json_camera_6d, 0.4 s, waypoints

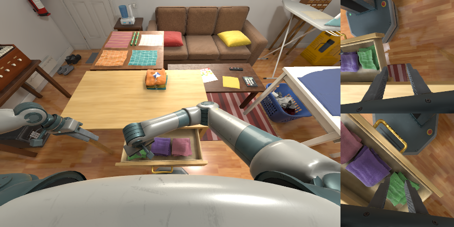R -148 215 641, -6 53 85, -81 47 -35, 39. L -427 136 613, 26 52 81, -97 13 22, 50. Base. Head 0 57. Camera 1444, 0 -54 -84
{"right": {"position": [-0.148, 0.215, 0.641], "rotation": [0.578, 0.708, -0.406, -0.814, 0.466, -0.346], "gripper": 0.039}, "left": {"position": [-0.427, 0.136, 0.613], "rotation": [-0.005, 0.843, -0.538, -0.966, 0.134, 0.220], "gripper": 0.050}, "base": [0.000, 0.000, 0.000], "head": [0.001, 1.001]}

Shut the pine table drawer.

{"right": {"position": [-0.096, 0.251, 0.614], "rotation": [0.888, 0.408, -0.210, -0.457, 0.740, -0.493], "gripper": 0.035}, "left": {"position": [-0.427, 0.136, 0.613], "rotation": [-0.005, 0.843, -0.538, -0.966, 0.134, 0.220], "gripper": 0.050}, "base": [0.000, 0.000, 0.000], "head": [0.001, 0.998]}
